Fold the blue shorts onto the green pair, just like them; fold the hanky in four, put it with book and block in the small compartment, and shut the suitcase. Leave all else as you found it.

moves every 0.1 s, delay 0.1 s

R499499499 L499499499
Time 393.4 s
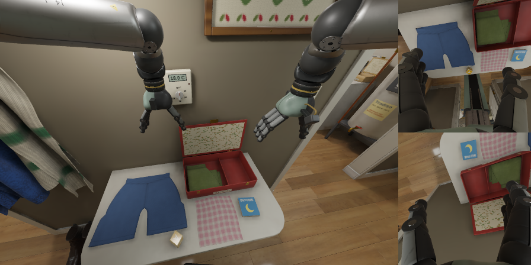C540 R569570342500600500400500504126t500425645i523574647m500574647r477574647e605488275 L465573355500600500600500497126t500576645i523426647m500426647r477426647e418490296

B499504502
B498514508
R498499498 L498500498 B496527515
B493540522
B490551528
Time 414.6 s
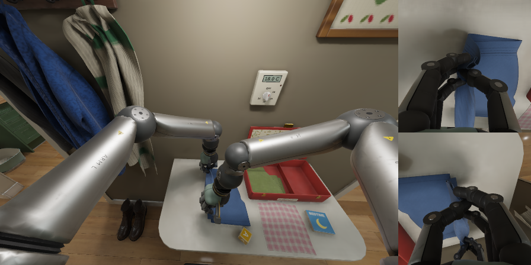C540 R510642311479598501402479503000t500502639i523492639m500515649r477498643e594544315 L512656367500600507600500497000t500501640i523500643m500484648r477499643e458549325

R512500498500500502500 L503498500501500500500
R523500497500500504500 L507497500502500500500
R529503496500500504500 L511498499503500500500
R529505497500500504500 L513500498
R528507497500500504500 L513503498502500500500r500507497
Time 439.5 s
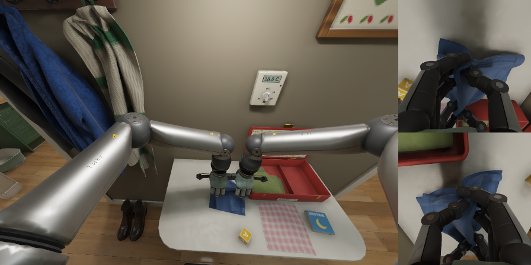C540 R548654335500600500497500400000t500499639i523497640m500517647r477507645e606544308 L520654336500600501504499600000t500502640i523500642m500484647r477492645e454552325

R499477499500500499500 L498478499e497482500
R499478499 L498478499499499500500e499482499
R500478500t500518489 L498477500e500478498
R500477499 L498478499e501478497
R500477498 L498478498e498484498
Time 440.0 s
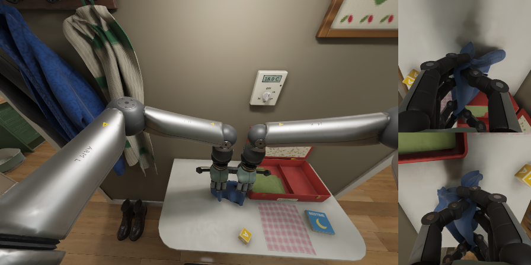C540 R548643335500600500497500400000t500499640i523497640m500517648r477507645e606536307 L520643336500600500503500600000t500502640i523500642m500484647r477492645e454541325

R500477499t500518488 L498478499e498487498
R500478499i500499500m500476491 L498478500
R499479499 L498478499e500482496
R499478499 L498479499e501478495
R500479498499501500500t500519488i500499499r500486493 L498480499e501481495
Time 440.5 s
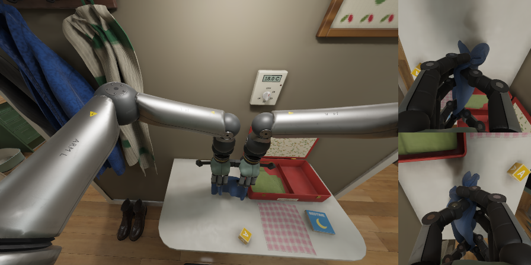C540 R548631335500600500497500400000t500500640i523496641m500517648r477507645e608529304 L520631336500600500503500600000t500502640i523500642m500484647r477492645e453532323

R500480499 L498480499
R500481499i500499499m500476490 L498481499
R499481499i500499500e497485496 L498482499
R499482499e495480495 L498482499e501485495
R500483499e497484495 L497483499e502481493
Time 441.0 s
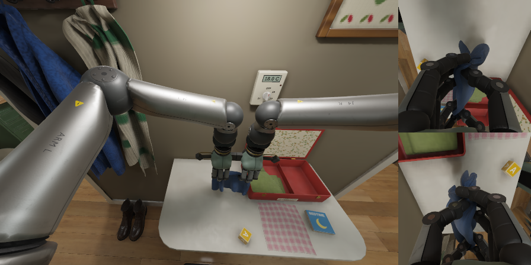C540 R548621335500600499496499400000t500500640i523496640m500517648r477507645e608523301 L520621336500600500503500600000t500502640i523500642m500484647r477492645e452524321

R500485498m500475490 L498485498e502483493
R500486499 L498486498e501490496
R500487499t500519487 L498487499
R500488499 L498489500
R499493499 L498493500
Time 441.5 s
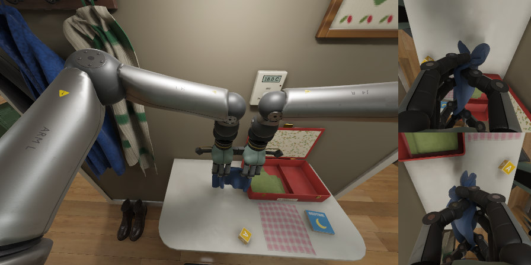C540 R548614335500600499497499400000t500500640i523495640m500517648r477507645e608517299 L520613336500600500503500600000t500502640i523500642m500484647r477492645e452517318

R499497499 L498497499
hold
hold
hold
hold
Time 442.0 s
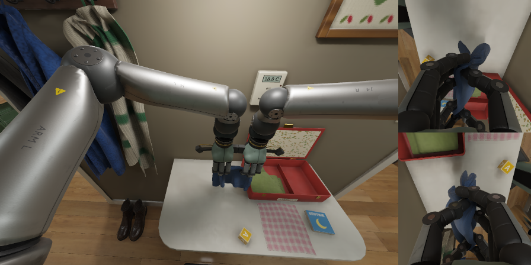C540 R548612335500600499496499400000t500500640i523495640m500517648r477507645e608516299 L520612336500600500503500600000t500502640i523500642m500484647r477492645e452516318

hold
hold
hold
hold
hold
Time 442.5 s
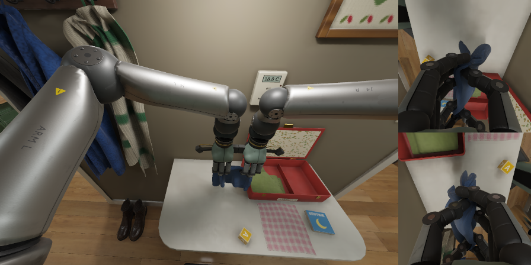C540 R548612335500600499496499400000t500500640i523495640m500517648r477507645e608516299 L520612336500600500503500600000t500502640i523500642m500484647r477492645e452516318

hold
hold
hold
hold
hold
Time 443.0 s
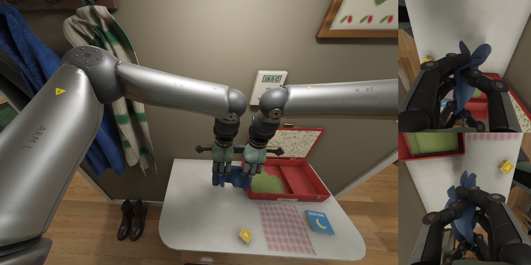C540 R548612335500600499496499400000t500500640i523495640m500517648r477507645e608516299 L520612336500600500503500600000t500502640i523500642m500484647r477492645e452516318

B500494500
B500484500
B500472501
B500462500
B500453500
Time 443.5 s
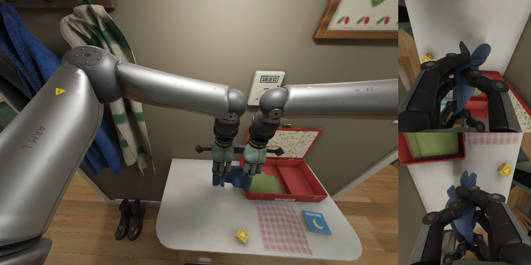C540 R549612335501600499496499400000t500500640i523495640m500517648r477507645e610516299 L521612336501600500503500600000t500502640i523500642m500484647r477492645e454516318

B500447500
B501442500
B501439500
B500438500
B500440500
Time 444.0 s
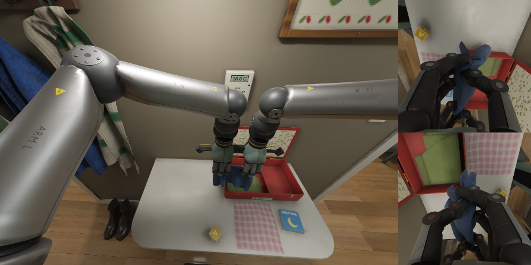C540 R548612335501600499496499400000t500500640i523495640m500517648r477507645e608516299 L520612336500600500503500600000t500502640i523500642m500484647r477492645e452516318

B500444500
B500448500
B500456500
B501465500
B500474500
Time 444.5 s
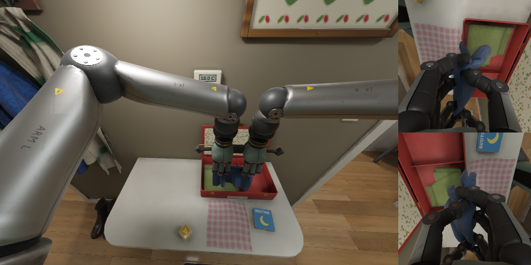C540 R548612335500600499496499400000t500500640i523495640m500517648r477507645e606516299 L519612336500600500503500600000t500502640i523500642m500484647r477492645e450516318

B500484500
hold
hold
hold
hold
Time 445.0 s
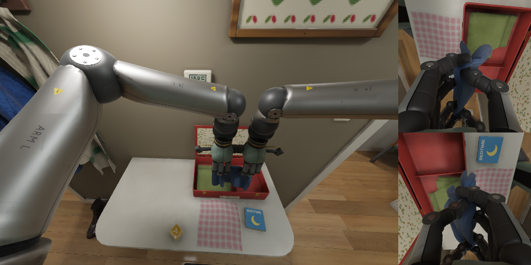C540 R548612335500600499496499400000t500500640i523495640m500517648r477507645e606516299 L519612336500600500503500600000t500502640i523500642m500484647r477492645e450516318

hold
hold
hold
hold
hold
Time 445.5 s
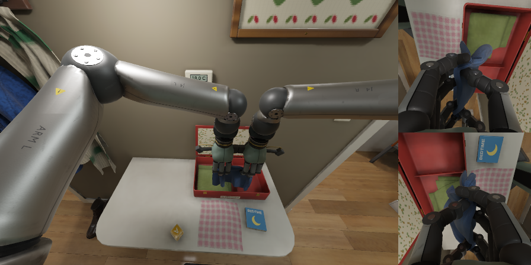C540 R548612335500600499496499400000t500500640i523495640m500517648r477507645e607516299 L520612336500600500503500600000t500502640i523500642m500484647r477492645e451516318

L498499499
hold
hold
hold
hold
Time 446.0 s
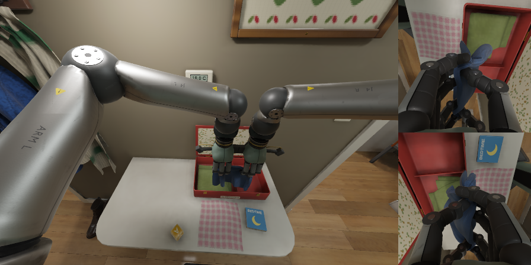C540 R548612335500600499496499400000t500500640i523495640m500517648r477507645e608516299 L520612336500600500503500600000t500502640i523500642m500484647r477492645e452516318

hold
hold
hold
hold
hold
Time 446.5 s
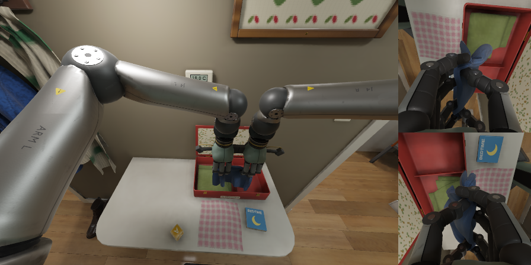C540 R548612335500600499496499400000t500500640i523495640m500517648r477507645e608516299 L520612336500600500503500600000t500502640i523500642m500484647r477492645e452516318

hold
hold
R496499503501500500500 L496500503501500500500
R493499507502500500500 L493500507
R492500510502500500500 L491500510502500500500
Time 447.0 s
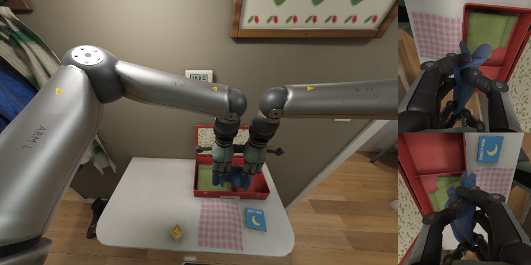C540 R548612336500600500496500400000t500500640i523495640m500517648r477507645e607516299 L520612337500600500503500600000t500502640i523500642m500484647r477493645e452516318

R491500511502500500500 L490500511503500500500
R491500512503500500500 L490500512503500500500
R491499513503500500500 L490500512503500500500
R491500514504500500500 L490500513503500500500
R491501515504500500500 L489501514503500500500
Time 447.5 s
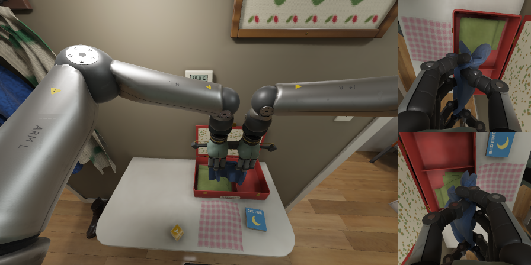C540 R544612342500600504496504400000t500500640i523495640m500517648r477507645e603517302 L516612343500600505503495600000t500502640i523500642m500484647r477493645e449516318

R491501515504500500500 L489501516503500500500r500512495
R491501516504500500500 L490502517504500500500
R491502516504500500500 L490502517504500500500
R492502517504500500500 L490503516504500500500t500481488
R492502518505500499500 L491503517505500499500
